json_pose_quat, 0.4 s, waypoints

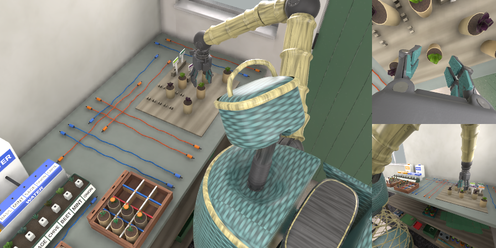R 643 -587 922, 0 0 -100, -51 -86 0, 66. Base. Camera -104 493 2060, 41 -53 -75, -78 -62 1
{"arm": {"position": [0.643, -0.587, 0.922], "rotation": [0.000, 0.964, -0.265, -0.002], "gripper": 0.066}, "base": [0.000, 0.000, 0.000]}

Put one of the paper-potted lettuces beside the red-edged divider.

{"arm": {"position": [0.642, -0.587, 0.874]}}
